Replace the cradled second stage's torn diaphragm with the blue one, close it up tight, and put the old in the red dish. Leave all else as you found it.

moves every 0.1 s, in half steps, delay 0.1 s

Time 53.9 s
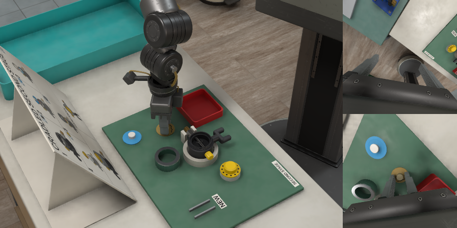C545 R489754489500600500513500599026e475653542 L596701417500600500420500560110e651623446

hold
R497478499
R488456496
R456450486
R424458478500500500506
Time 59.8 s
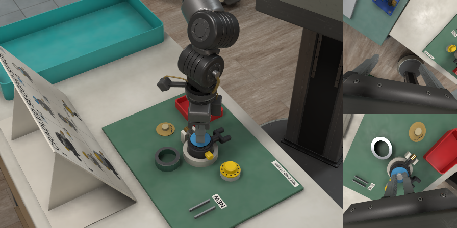C545 R510741468500600500513500599016e495649525 L596701417500600500420500560110e651623446

hold
hold
hold
R500500500500500500510
hold
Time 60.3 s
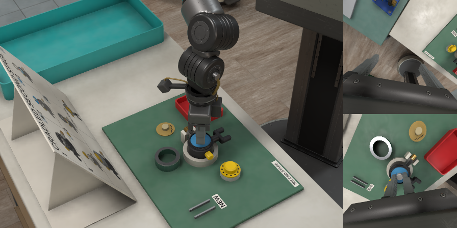C545 R510742468500600500513500599016e495650525 L596701417500600500420500560110e651623446

hold
hold
R500498500
R500482500
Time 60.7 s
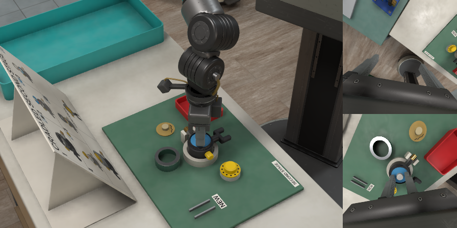C545 R510742468500600500513500599026e495650525 L596701417500600500420500560110e651623446

R504466495
R522468480
R545484459500500500536
R561506443
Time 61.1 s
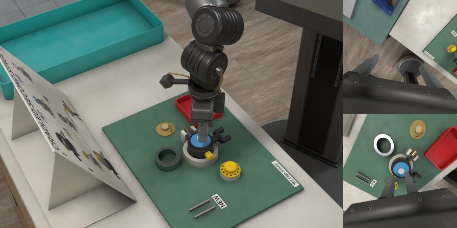C545 R513737466500600500513500599026e497647525 L596701417500600500420500560110e651623446

R564522438
R552528452
R536526468
R519520482
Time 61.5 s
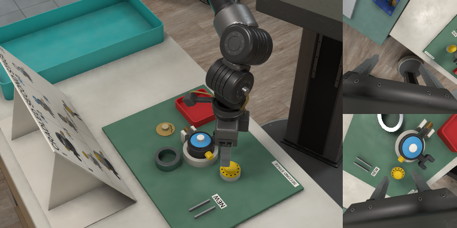C545 R524741455500600501513499599062e512652515 L596701416500600500420500560110e651623446

R509516492
R502512496
R502508499
hold
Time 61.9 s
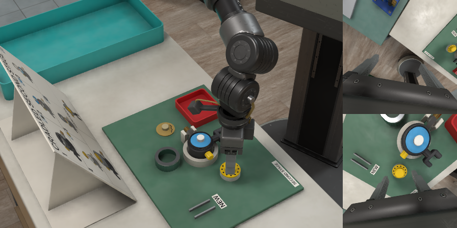C545 R526744453500600500513500599062e516656513 L596701417500600500420500560110e651623446

hold
hold
R500516500
R500532500
R500538500
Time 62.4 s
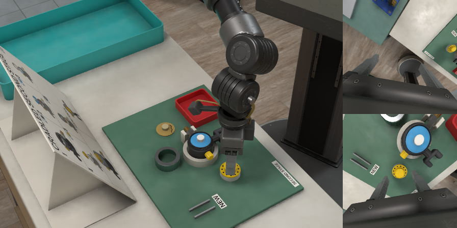C545 R526745453500600500513500599062e516657513 L596701417500600500420500560110e651623446

R500532500
R501526502
R500518500
R500510500
